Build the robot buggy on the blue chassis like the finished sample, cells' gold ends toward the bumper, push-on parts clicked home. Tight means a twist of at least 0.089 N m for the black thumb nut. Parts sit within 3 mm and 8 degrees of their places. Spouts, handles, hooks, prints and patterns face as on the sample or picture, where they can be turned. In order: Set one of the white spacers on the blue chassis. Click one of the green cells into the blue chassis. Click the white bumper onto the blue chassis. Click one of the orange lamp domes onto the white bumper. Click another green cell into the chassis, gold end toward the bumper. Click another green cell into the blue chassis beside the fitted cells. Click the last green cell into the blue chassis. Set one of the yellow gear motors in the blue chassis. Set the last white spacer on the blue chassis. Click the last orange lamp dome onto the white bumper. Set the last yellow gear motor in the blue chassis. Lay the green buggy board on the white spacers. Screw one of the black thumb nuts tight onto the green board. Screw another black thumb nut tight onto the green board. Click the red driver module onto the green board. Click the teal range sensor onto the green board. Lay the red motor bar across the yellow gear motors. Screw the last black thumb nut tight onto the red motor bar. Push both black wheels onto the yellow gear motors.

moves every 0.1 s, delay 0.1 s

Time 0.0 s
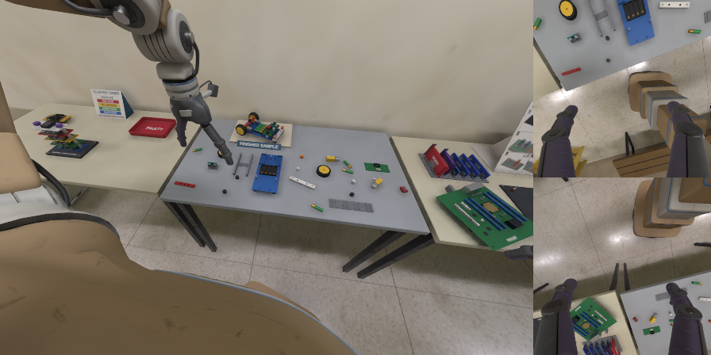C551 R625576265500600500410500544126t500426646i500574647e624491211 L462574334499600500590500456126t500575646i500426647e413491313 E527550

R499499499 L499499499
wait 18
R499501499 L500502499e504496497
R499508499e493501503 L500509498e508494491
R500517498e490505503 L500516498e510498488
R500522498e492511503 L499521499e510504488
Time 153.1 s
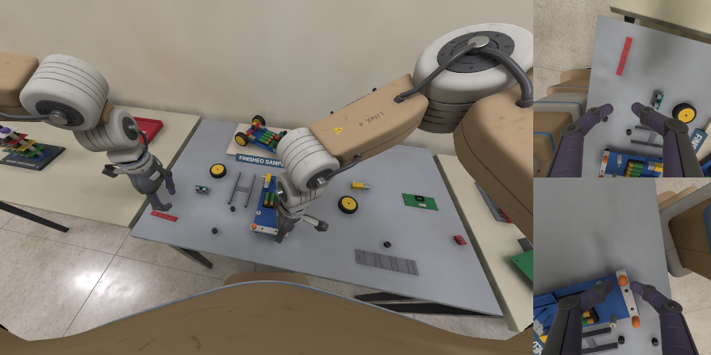C555 R515623294498600501451500413022t500481646i500519646e560524303 L434606309500600500491500600026t500522646i500479647e391513287 E500554

hold
hold
Ri500499500
Rt500504500i500496500
hold
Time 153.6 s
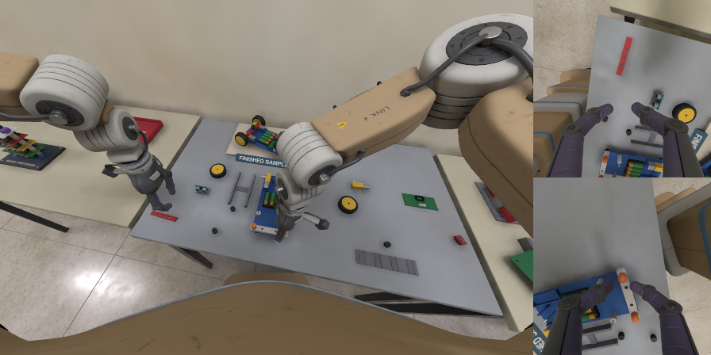C555 R515621294498600501451500413022t500481646i500519646e560522303 L434606309500600500491500600026t500522646i500479647e391513287 E500554

R500498499i500496500
Rt500504500i500495500
R501499499t500504500
Rt500504500i500495500
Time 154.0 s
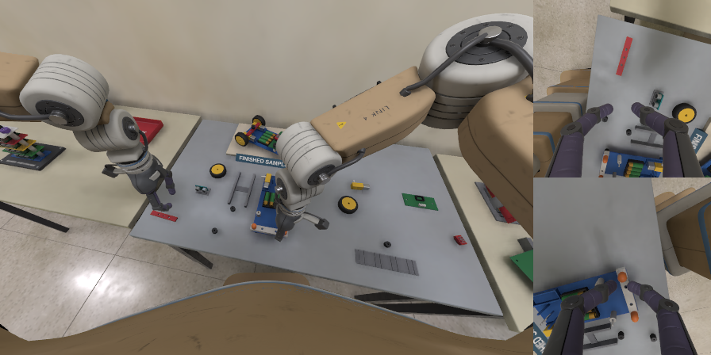C555 R515621294498600501451500413011t500486646i500513646e560522303 L434606309500600500491500600026t500522646i500479647e391513287 E500554

Rt500504500i500495500
Rt500504500i500495500
Rt500504500i500495500
Rt500504500i500495500
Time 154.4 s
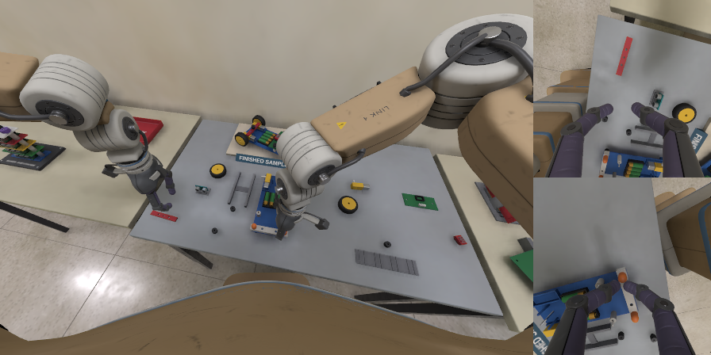C555 R515621294498600501451500413002t500490646i500509647e560522303 L434606309500600500491500600026t500522646i500479647e391513287 E500554

Rt500504500
Rt500504498i500493497
Rt500504498i500493497
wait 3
R502500498
R502502498t500503499i500494498
R501503499
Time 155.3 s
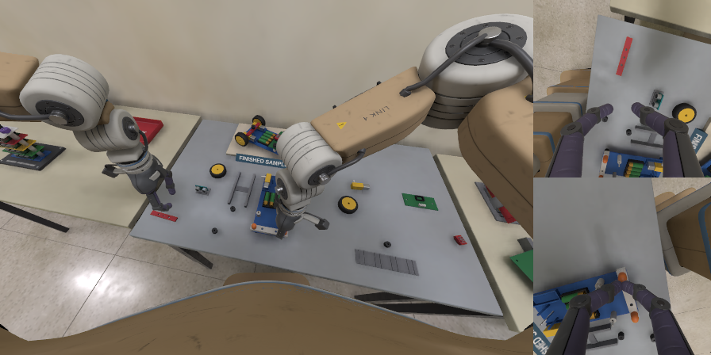C555 R515621293498600501451500413000t500493646i500506647e560522303 L434606309500600500491500600026t500522646i500479647e391513287 E500554

R501504499i500495498
R501504499
R501503499
R501504500
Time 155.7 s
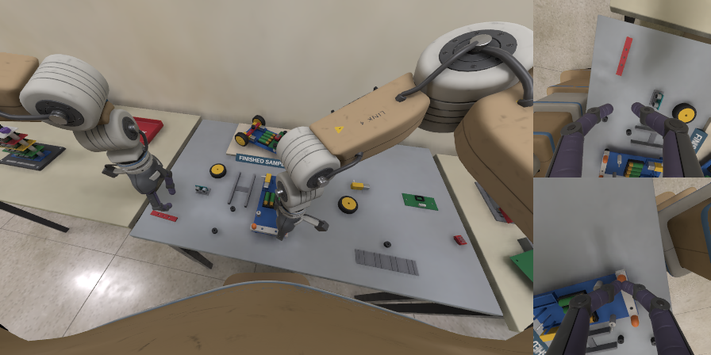C555 R515623293498600501451500413000t500493646i500506647e560524303 L434606309500600500491500600026t500522646i500479647e391513287 E500554

R501505500t500505498i500491496
R502506499
R502507499
R502509499t500506498i500490496
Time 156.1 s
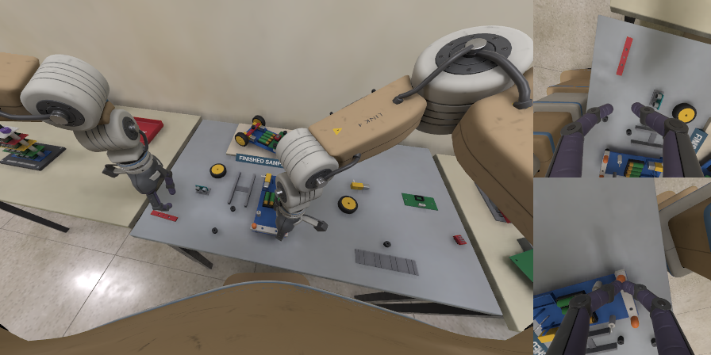C555 R515624294498600501451500413000t500493646i500507647e560525304 L434606309500600500491500600026t500522646i500479647e392513288 E500554

R502511499
R502512499
R502512500
hold
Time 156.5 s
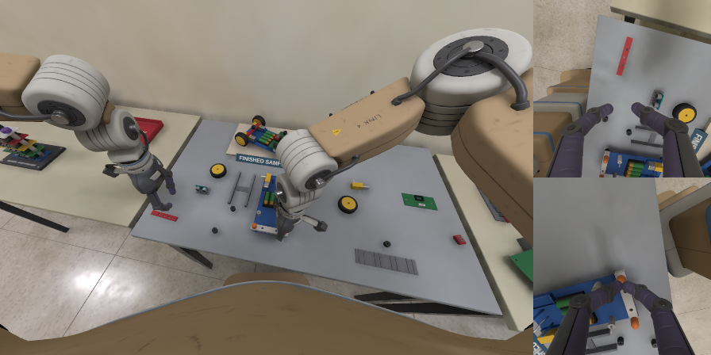C555 R515625294498600501451500413000t500493646i500507646e560525304 L434606309500600500491500600026t500522646i500479647e392513288 E500554

R501499500500500500500
hold
R501501499
hold
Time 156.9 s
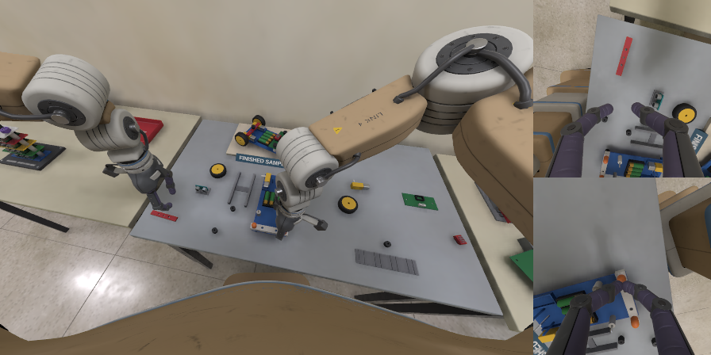C555 R515624294498600501451500413000t500493646i500507647e560525303 L434606309500600500491500600026t500522646i500479647e392513288 E500554

hold
hold
R502501498
R502499498t500504498i500491497
R502496498t500501499i500497498
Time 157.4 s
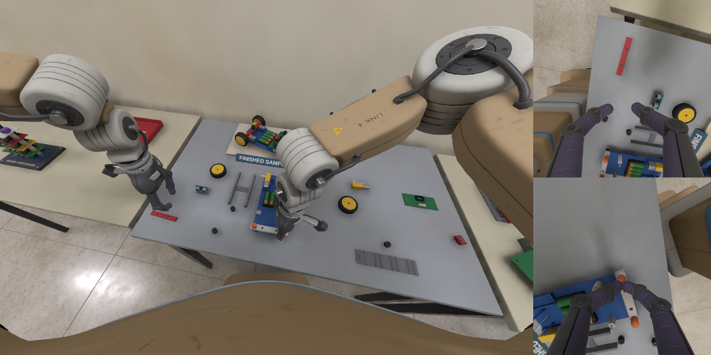C555 R515624294498600501451500413000t500493646i500506647e560524303 L434606309500600500491500600026t500522646i500479647e392513287 E500554

R504490499t500497500i500502500
R507483502t500494500i500506500
R519483510500499500500t500485500i500515500
R533488517500498500500t500487500
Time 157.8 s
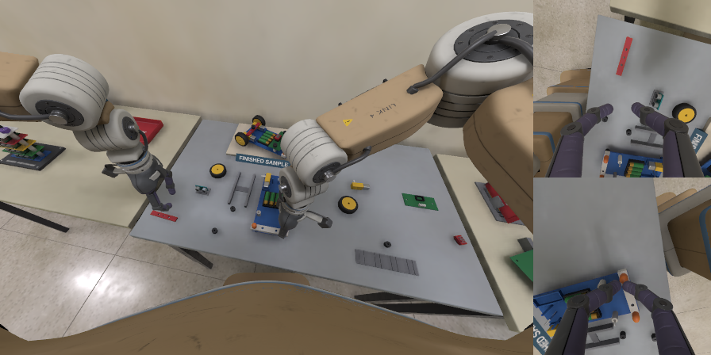C555 R517619295498600501452500412004t500489646i500509647e562522303 L434606309500600500491500600026t500522646i500479647e392513287 E500554

R542495522500496500500
R546500524500493499500
R547503525500492499500e538496495
R546504525500492499500
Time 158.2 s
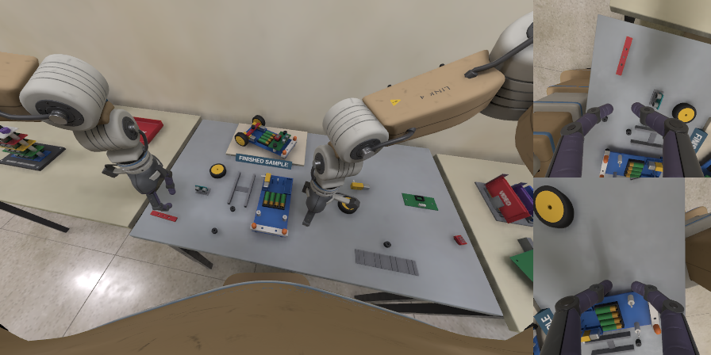C555 R538618307498600501460500408027t500478646i500521646e583518302 L434606309500600500491500600026t500522646i500479647e391513287 E500554

R545504524500492499500
R546504525500491499500
R546504525501491499500
R547504525501492500500e529509490
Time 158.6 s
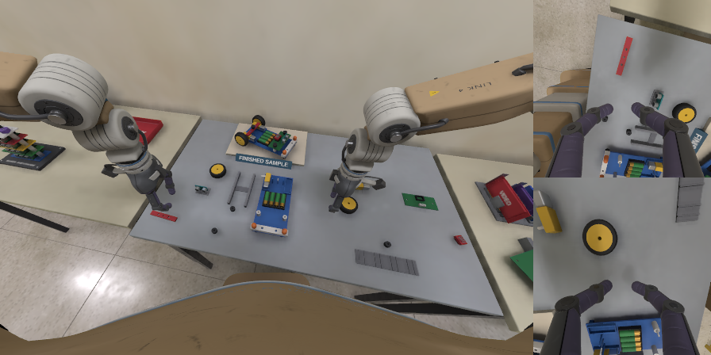C555 R555620317499600500471500404027t500478646i500521647e595518300 L434606308500600500491500600026t500522646i500479647e391513287 E500554

R547505525500492500500e525511491
R545505524500491499500e519513493
R544504524501491499500
R543504524501492499500
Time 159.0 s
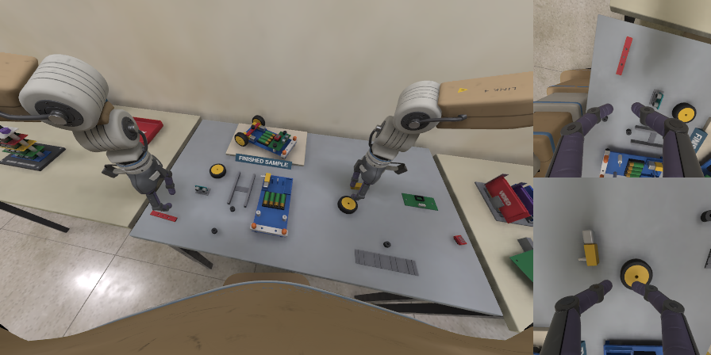C555 R575623329499600500483499401027t500477646i500521647e606522296 L434606308500600500491500600026t500522646i500479647e391513287 E500554

R538505521501495499500e503512499
R530507516501497499500e502516500
R520510510e500516502
R510510504e498513503
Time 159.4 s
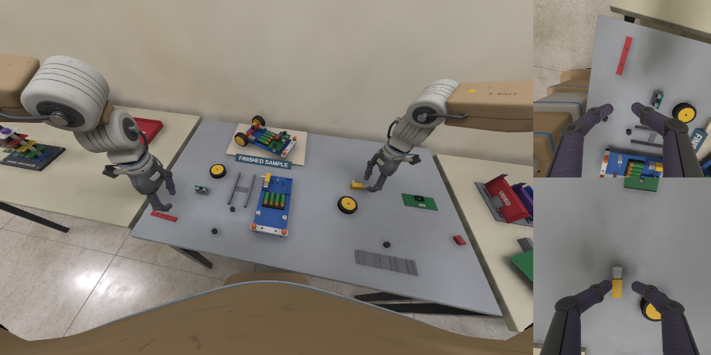C555 R591627337500600500490500401027t500477646i500521647e609527294 L434606308500600500491500600026t500522646i500479647e391513287 E500554

R504506501e497508503
Re497503502
hold
hold
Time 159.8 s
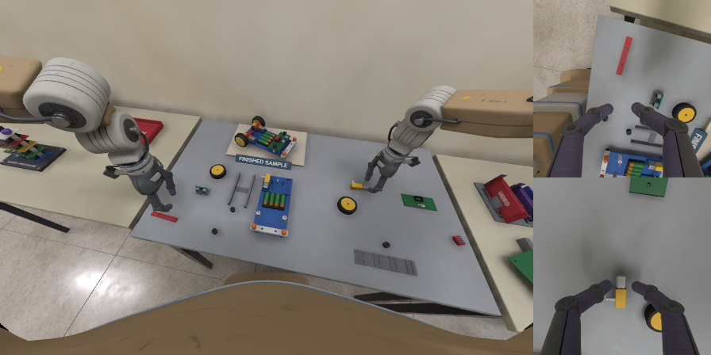C555 R593630338500600500490500401027t500477646i500521647e609531294 L434607308500600500491500600026t500522646i500479647e391513287 E500554

hold
hold
R498498499
R498498498
hold
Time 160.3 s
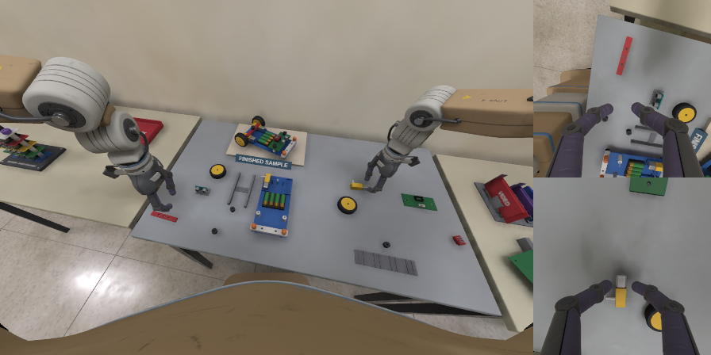C555 R592630338500600501490501401027t500477646i500521647e609531294 L434607308500600500491500600026t500522646i500479647e391514287 E500554

hold
hold
R499504500499500500500
R498509500
R498511500
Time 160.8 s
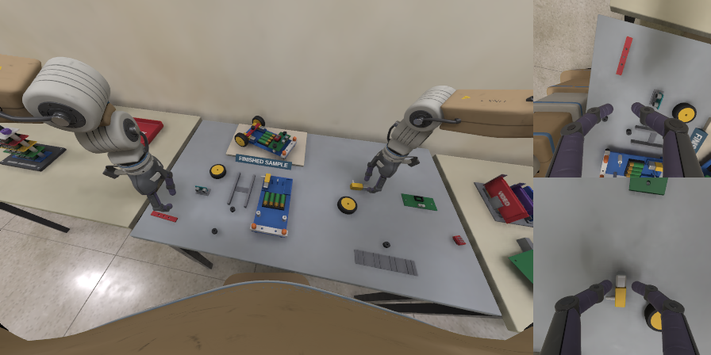C555 R592631339500600500490500401027t500477646i500521647e609532295 L434607309500600500491500600026t500522646i500479647e391514287 E500554

R500510499t500505500i500495500
R500505499
R500501499t500505500i500495500
Rt500505500i500495500
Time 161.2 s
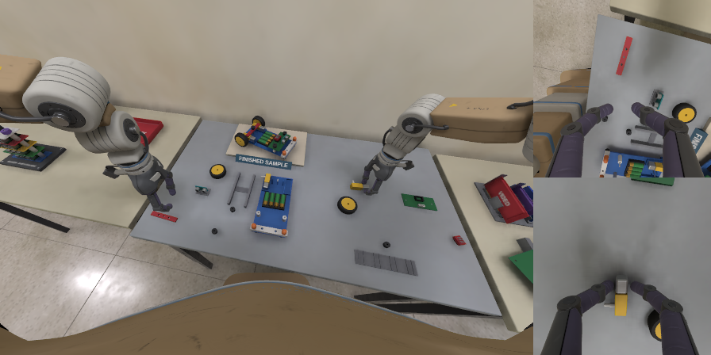C555 R592635339500600500490500401021t500481646i500519647e607534296 L434607308500600500491500600026t500522646i500479647e391514287 E500554

Rt500505500i500495500
Rt500505500i500495500
Rt500506497i500490496
Rt500513494i500480490
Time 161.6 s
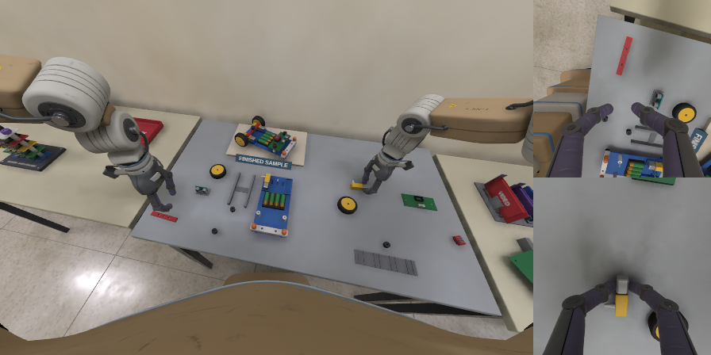C555 R592635339500600500490500401014t500485647i500516647e607535296 L434607308500600500491500600026t500522646i500479647e391514287 E500554

Rt500518490i500472484
Rt500518491i500473486
Rt500519491i500473486
hold
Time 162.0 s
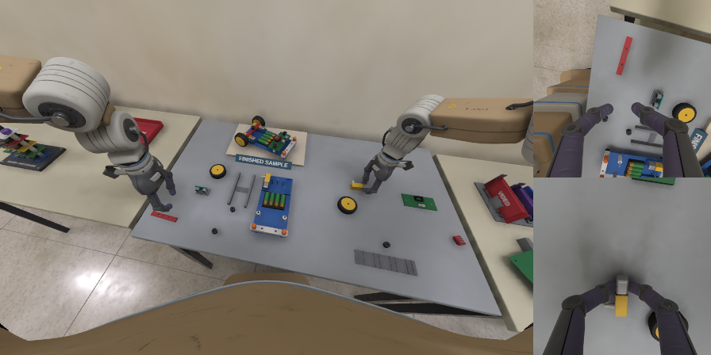C555 R592636339500600500490500401011t500486645i500514646e607535296 L434607308500600500491500600026t500522646i500479647e391514287 E500554

R499497499
R497490498
R493482498500501500500
R479479498500507500500
R463481496500515500500
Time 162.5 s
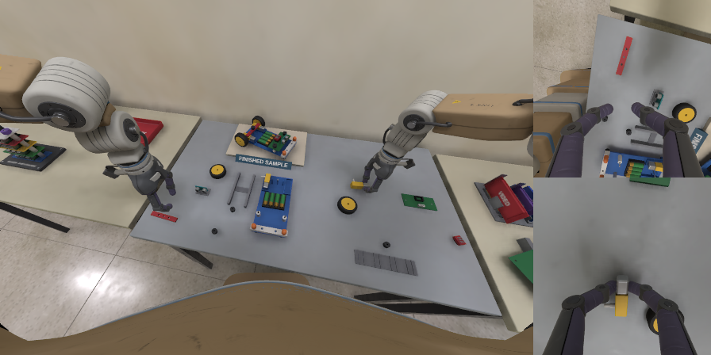C555 R589631339500600500487500401011t500486645i500514646e607531296 L434607308500600500491500600026t500522646i500479647e391513287 E500554

R455486495500525500500
R453491495500534500500
R452494495499538500500
R452496495499537500500e468504511
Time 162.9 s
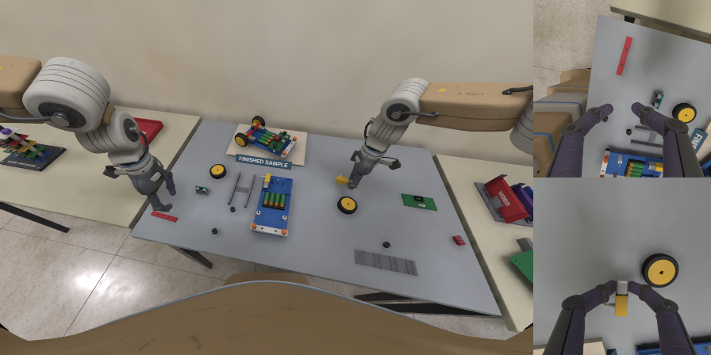C555 R570626337500600500449500414011t500486645i500514646e598533300 L434607308500600500491500600026t500522646i500479647e391514287 E500554

R452496495500537500500e465500512
R452495495500538500500e463497509
R452494495500539501500e462496508
R453496494500538501500e462499506
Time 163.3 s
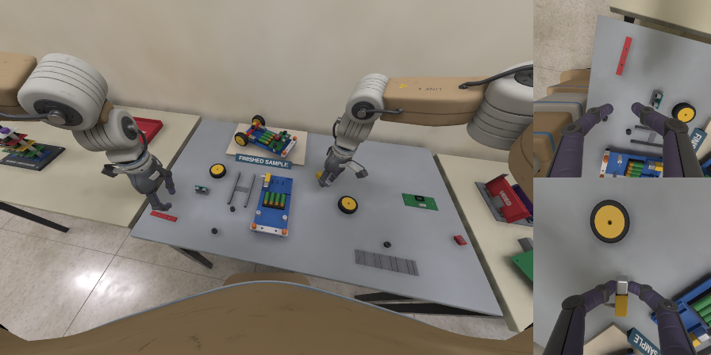C555 R548624335500600499411500455011t500486645i500514646e583530304 L434606308500600500491500600026t500522646i500479647e391513287 E500554

R452495495500537501500e459499504
R454496495500535500500e457501501
R461499496500526500500
R467503496500517501500
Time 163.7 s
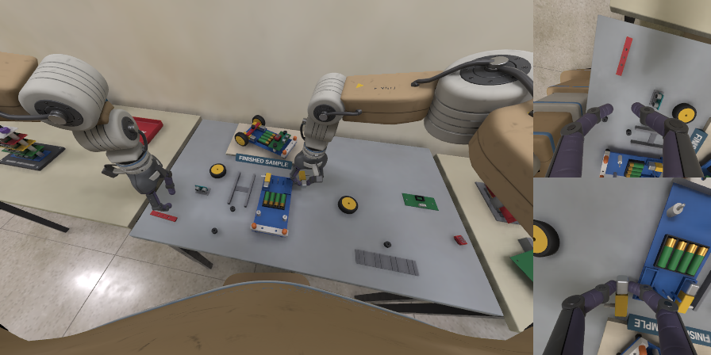C555 R530622333500600499400500501011t500486645i500514646e570530304 L434606308500600500491500600026t500522646i500479647e391513287 E500554

R481508497500507501500
R491510497
R497507498
R500502499501500500500
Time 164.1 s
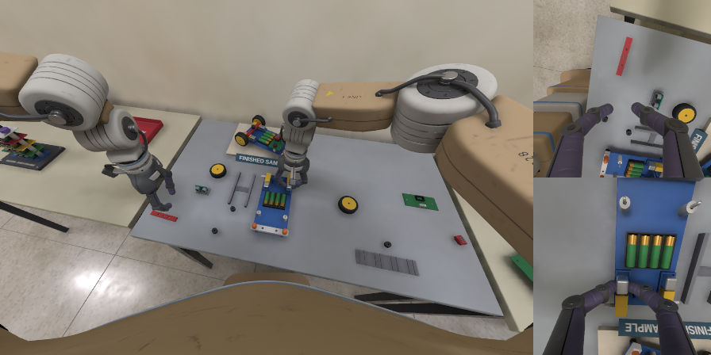C555 R520626332500600499401500517011t500486645i500514646e560534303 L434606308500600500491500600026t500522646i500479647e392513287 E500554

hold
hold
hold
hold
R502498498
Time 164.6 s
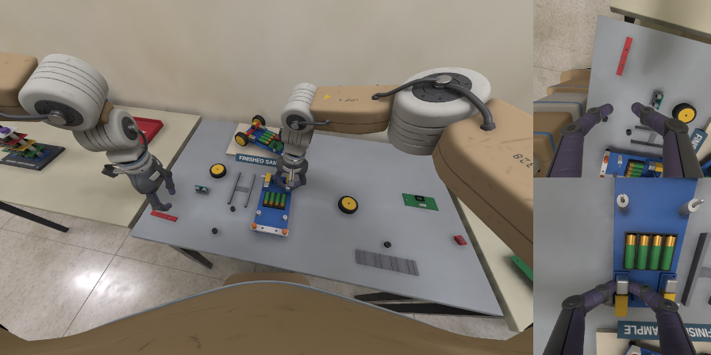C555 R520627333500600500401500517011t500486645i500514646e560535303 L434606308500600500491500600026t500522646i500479647e391513287 E500554

R503498498
hold
hold
hold
R501499499501500500500
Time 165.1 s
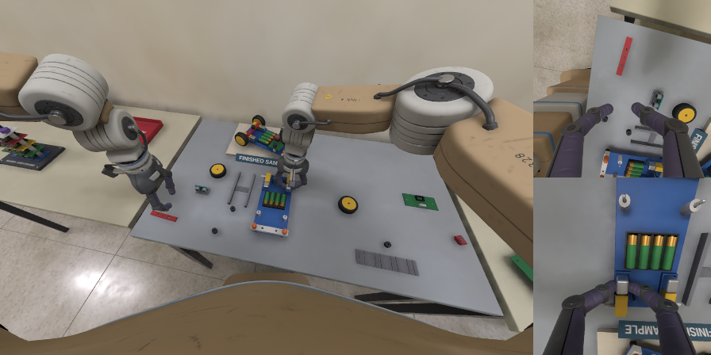C555 R520626332500600500401500517011t500486645i500514646e560535303 L434606308500600500491500600026t500522646i500479647e391513287 E500554

R501500499503500500500
R501501498504501501500
R501502498
R502503499
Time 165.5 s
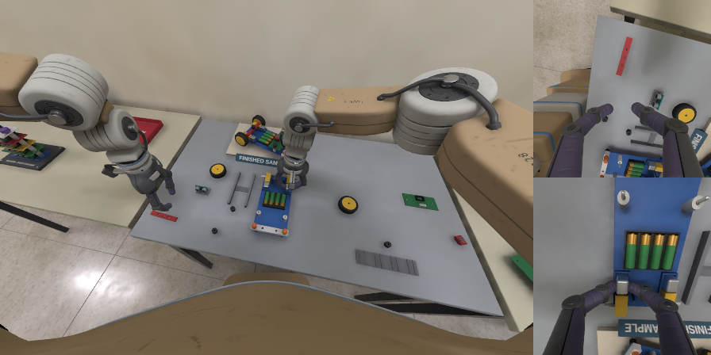C555 R520627333499600504402498517011t500486645i500514646e562535304 L434606308500600500491500600026t500522646i500479647e391513287 E500554

R501504499
R501504498
R501503498
R501502498
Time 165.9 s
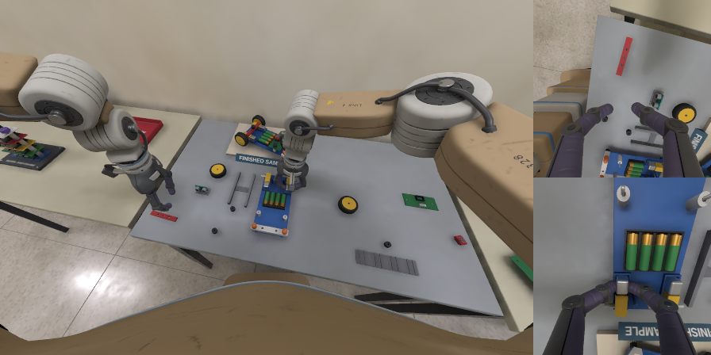C555 R520629333499600504402498518011t500486645i500514646e562536304 L434606308500600500491500600026t500522646i500479647e391513287 E500554

hold
R501499499
hold
hold
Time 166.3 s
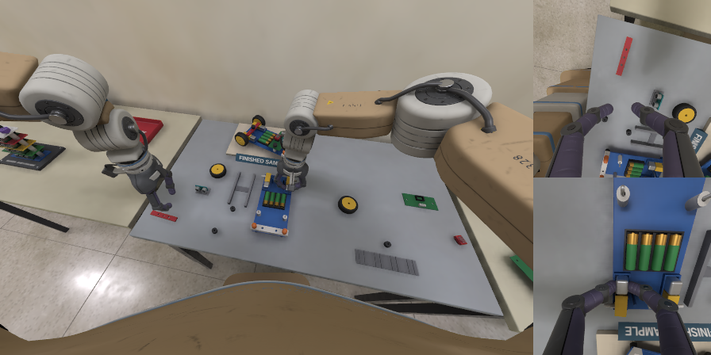C555 R520629333499600504402498518011t500486645i500513646e562536304 L434606308500600500491500600026t500522646i500479647e391513287 E500554

R502499498
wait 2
Rt500517493i500476489
Rt500508497i500489496
Rt500499500i500501500
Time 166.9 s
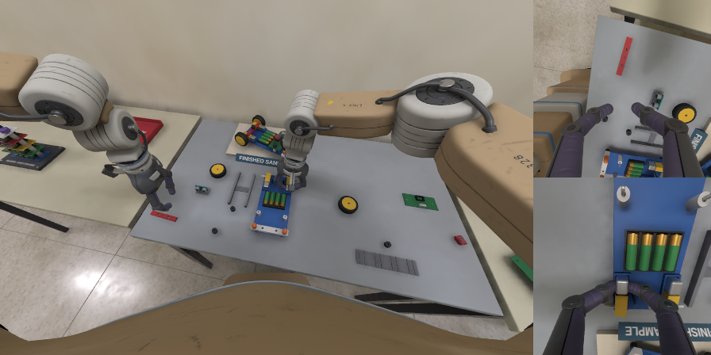C555 R520629333499600504402498518011t500486645i500513646e562536304 L434606308500600500491500600026t500522646i500479647e391513287 E500554

Rt500498500i500502500
Rt500496500i500504500
Ri500503500
hold
